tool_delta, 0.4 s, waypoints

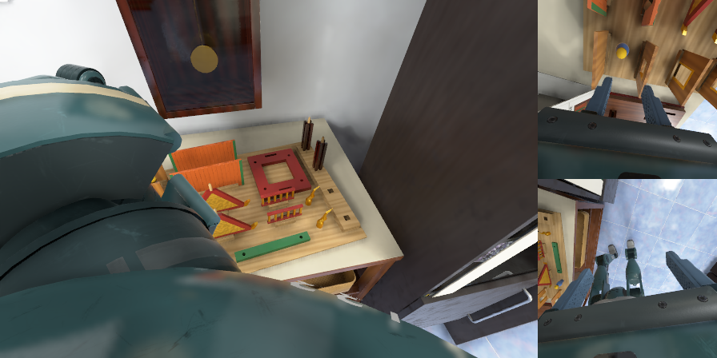R 375 176 29, 0 100 0, 66 0 -75, 110. L -356 452 459, 0 100 1, 28 1 -96, 46. Base. Head 49 49. Camera 630, 0 75 66, 100 0 0

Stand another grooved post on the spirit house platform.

R500500500 L650509495500501499500 B500500500
